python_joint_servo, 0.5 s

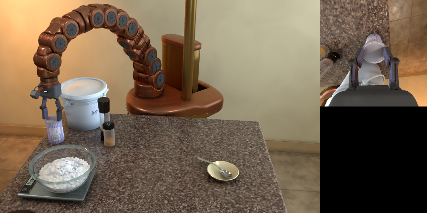R joints -12 13 -1 15 4 25 156, 640 147 117, 8 6 -99, 59 -81 0, 49. Torso joints 582. Camera 1073 1328 770, -57 -69 -46, -77 63 1
arm.servo_j([-0.208, 0.222, -0.012, 0.266, 0.061, 0.439, 2.724])
arm.gripper.move(0.049)
torso.move(0.582)

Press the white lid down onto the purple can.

arm.servo_j([-0.207, 0.223, -0.010, 0.266, 0.061, 0.439, 2.721])
arm.gripper.move(0.027)
